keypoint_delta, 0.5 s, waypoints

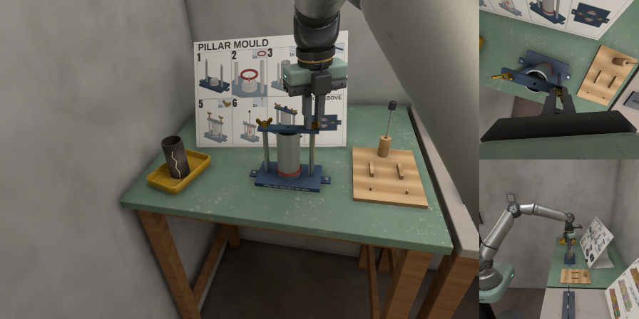R 120 305 555, 0 100 0, 99 0 15, 11. Camera 460, -6 57 82, 99 11 0

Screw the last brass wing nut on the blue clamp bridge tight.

R500500500469500497531500503
